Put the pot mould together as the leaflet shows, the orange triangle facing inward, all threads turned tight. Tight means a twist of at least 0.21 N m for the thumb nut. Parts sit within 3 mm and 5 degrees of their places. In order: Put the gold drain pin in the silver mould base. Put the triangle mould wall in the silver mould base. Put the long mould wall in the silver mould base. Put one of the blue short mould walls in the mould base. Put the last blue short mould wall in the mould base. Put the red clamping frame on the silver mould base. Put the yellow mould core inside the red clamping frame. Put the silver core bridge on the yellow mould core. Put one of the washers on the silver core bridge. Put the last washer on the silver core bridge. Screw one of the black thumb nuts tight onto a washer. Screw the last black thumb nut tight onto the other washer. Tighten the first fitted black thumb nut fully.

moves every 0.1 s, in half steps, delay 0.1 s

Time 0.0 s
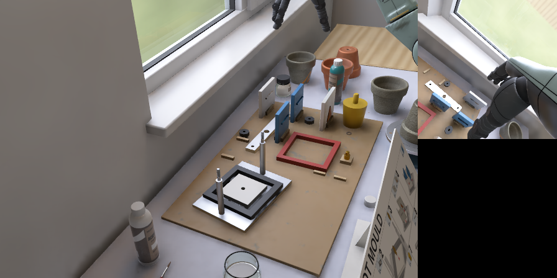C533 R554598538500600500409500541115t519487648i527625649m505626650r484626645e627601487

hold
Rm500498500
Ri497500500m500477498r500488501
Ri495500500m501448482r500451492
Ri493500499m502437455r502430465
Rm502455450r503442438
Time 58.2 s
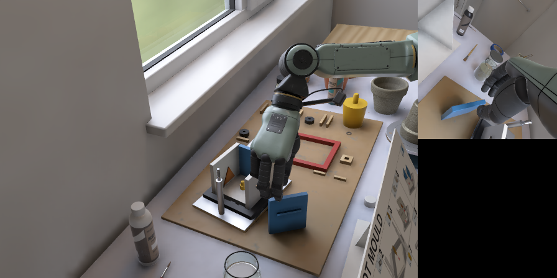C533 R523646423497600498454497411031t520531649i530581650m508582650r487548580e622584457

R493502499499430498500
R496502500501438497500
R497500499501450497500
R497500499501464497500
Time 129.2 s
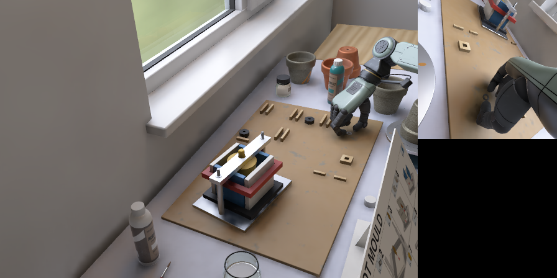C533 R591680521500600500406500465013t522533628i523579631m508553589r487549579e655605461

R502504499502498499500
R502502499
R502502499500500500500i500501501
hold
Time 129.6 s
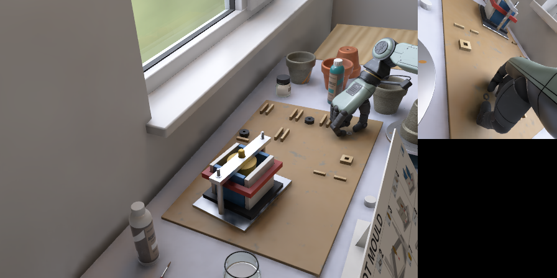C533 R591681521500600500407500464014t522533628i523579630m508553589r487549579e655605461

Rt500502500i500499500
Rt500505500i500496500
hold
Ri500496500
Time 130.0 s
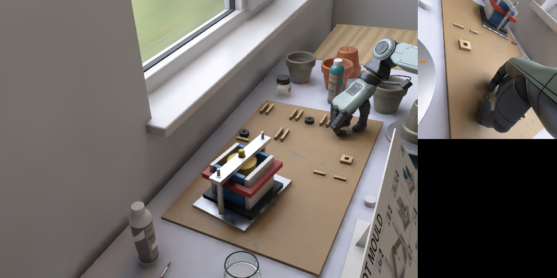C533 R591681521500600500407500464010t522536629i523577630m508553589r487549579e655605461

Ri500496501
Rt500501500i500496501
Rt500502500i501496500
Rt500502500i501495500
Rt500502500i501495500
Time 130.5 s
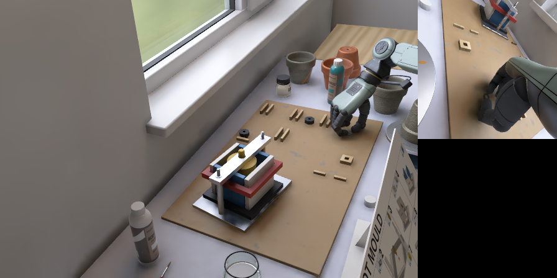C533 R591681521500600500407500464004t522539629i524573630m508553589r487549579e655605461

R500502500t500503500i500495500
Rt500503500i500495500
Rt500504500i500495500
Rt500501499i500499500
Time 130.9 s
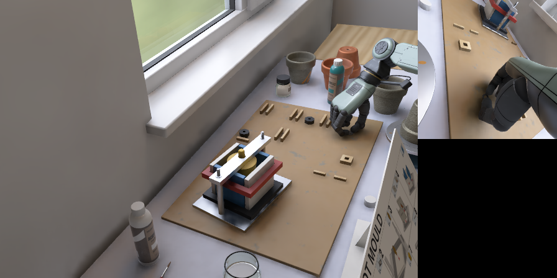C533 R591680521500600500407500464001t522541629i524569631m508553589r487549579e655605461

Rt501503497i501497498m500500497r500500497
Rm500500496
R502496499t501505498i501496498r500500496
R502488499t500505499m500500496r500500497
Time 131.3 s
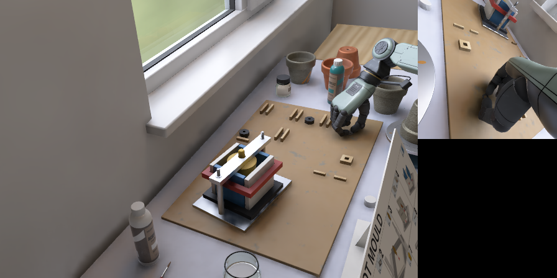C533 R591680521500600500407500464001t522541628i525569630m508553586r487549576e655605461

R500478500m500500496r500500497
R497468499t500503499i500496499m500500496r500500497
R491448495i500497499r500501498
R485428491
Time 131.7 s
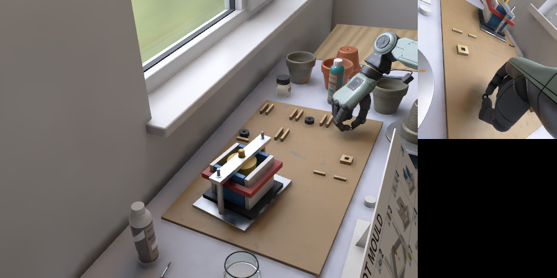C533 R590673520500600500407500464000t522541629i524569631m508553581r487549572e655605460

R471416482
R455416471m500500501r500500501
R441424462
R430436456t501504498i501496498
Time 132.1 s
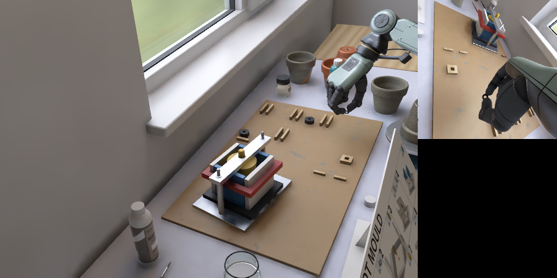C533 R581655515501600501407501464000t522541629i524569631m508553581r487550572e656605459

R423448450m500500499r500500499
R418456447m500500498r500501498
R414464445m500501497r500501497
R412472443
